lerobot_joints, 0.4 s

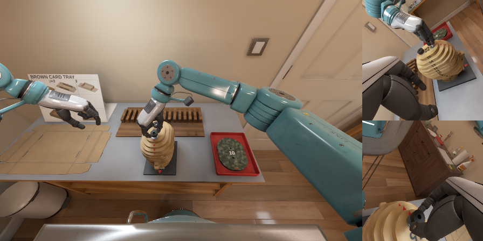R joints 83 2 -78 74 106 -78 -59, 392 103 250, 0 0 -100, -61 79 0, 11, tips 15 29 124, 16 65 125, 6 45 63. L joints 75 81 -64 110 115 -69 -45, 398 324 294, 0 0 -100, -34 94 0, 21, tips 15 -22 124, 15 -72 126, 6 -44 74. Torso joints 369. Base. Head 0 49. Camera 126 0 623, 66 0 -75, 0 -100 0
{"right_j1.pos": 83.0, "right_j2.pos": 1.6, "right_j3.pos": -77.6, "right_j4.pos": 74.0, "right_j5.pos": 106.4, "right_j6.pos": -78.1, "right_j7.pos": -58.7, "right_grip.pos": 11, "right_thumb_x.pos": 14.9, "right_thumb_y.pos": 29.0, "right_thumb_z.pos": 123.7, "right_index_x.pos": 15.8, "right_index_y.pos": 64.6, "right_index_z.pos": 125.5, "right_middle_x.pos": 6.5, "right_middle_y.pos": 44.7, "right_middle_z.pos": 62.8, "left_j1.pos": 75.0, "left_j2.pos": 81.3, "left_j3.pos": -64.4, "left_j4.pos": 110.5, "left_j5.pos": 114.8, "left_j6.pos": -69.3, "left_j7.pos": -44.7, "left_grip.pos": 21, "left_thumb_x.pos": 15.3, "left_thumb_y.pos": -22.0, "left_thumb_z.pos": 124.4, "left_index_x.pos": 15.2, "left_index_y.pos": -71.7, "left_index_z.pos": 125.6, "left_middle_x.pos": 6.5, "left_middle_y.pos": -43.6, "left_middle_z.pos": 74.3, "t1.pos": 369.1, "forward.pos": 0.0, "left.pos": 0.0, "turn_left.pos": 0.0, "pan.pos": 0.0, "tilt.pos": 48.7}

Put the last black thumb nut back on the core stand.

{"right_j1.pos": 82.3, "right_j2.pos": 1.7, "right_j3.pos": -77.9, "right_j4.pos": 73.9, "right_j5.pos": 105.9, "right_j6.pos": -77.6, "right_j7.pos": -59.2, "right_grip.pos": 0, "right_thumb_x.pos": 15.6, "right_thumb_y.pos": 43.1, "right_thumb_z.pos": 119.7, "right_index_x.pos": 18.0, "right_index_y.pos": 48.7, "right_index_z.pos": 120.4, "right_middle_x.pos": 6.5, "right_middle_y.pos": 44.8, "right_middle_z.pos": 62.8, "left_j1.pos": 75.0, "left_j2.pos": 81.3, "left_j3.pos": -64.4, "left_j4.pos": 110.5, "left_j5.pos": 114.7, "left_j6.pos": -69.3, "left_j7.pos": -44.7, "left_grip.pos": 22, "left_thumb_x.pos": 15.6, "left_thumb_y.pos": -21.9, "left_thumb_z.pos": 124.4, "left_index_x.pos": 15.1, "left_index_y.pos": -71.8, "left_index_z.pos": 125.6, "left_middle_x.pos": 6.4, "left_middle_y.pos": -43.6, "left_middle_z.pos": 74.7, "t1.pos": 369.1, "forward.pos": 0.0, "left.pos": -0.1, "turn_left.pos": 0.0, "pan.pos": 0.0, "tilt.pos": 48.7}
